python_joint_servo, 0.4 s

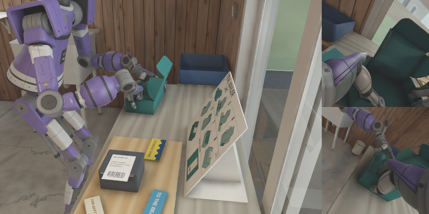R joints 36 34 -21 110 71 -76 -54, 408 -106 41, 8 13 -99, 12 98 14, 9, tips 14 37 124, 23 61 124, 5 61 123, -10 43 54. L joints 15 23 -12 115 46 -40 49, 450 68 55, 16 -87 -46, -96 -24 12, 96, tips 16 37 106, 21 -129 107, 4 -131 108, -12 -131 104. Torso joints 449. Base. Camera 650 -1244 646, -9 88 -47, 99 11 1
right.servo_j([0.628, 0.589, -0.359, 1.926, 1.242, -1.334, -0.935])
right.gripper.move(0.009)
right.move_thumb(0.014, 0.037, 0.124)
right.move_index(0.023, 0.061, 0.124)
right.move_middle(0.005, 0.061, 0.123)
right.move_ring(-0.010, 0.043, 0.054)
left.servo_j([0.260, 0.395, -0.204, 2.002, 0.810, -0.702, 0.857])
left.gripper.move(0.096)
left.move_thumb(0.016, 0.037, 0.106)
left.move_index(0.021, -0.129, 0.107)
left.move_middle(0.004, -0.131, 0.108)
left.move_ring(-0.012, -0.131, 0.104)
torso.move(0.449)
base.move(0.000, 0.000, 0.000)

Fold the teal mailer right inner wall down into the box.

right.servo_j([0.649, 0.599, -0.350, 1.957, 1.256, -1.362, -0.895])
right.gripper.move(0.013)
right.move_thumb(0.014, 0.033, 0.124)
right.move_middle(0.005, 0.062, 0.123)
right.move_ring(-0.010, 0.042, 0.056)
left.servo_j([0.254, 0.405, -0.226, 1.968, 0.839, -0.637, 0.793])
left.move_thumb(-0.003, 0.030, 0.108)
left.move_index(0.022, -0.128, 0.108)
left.move_middle(0.004, -0.130, 0.109)
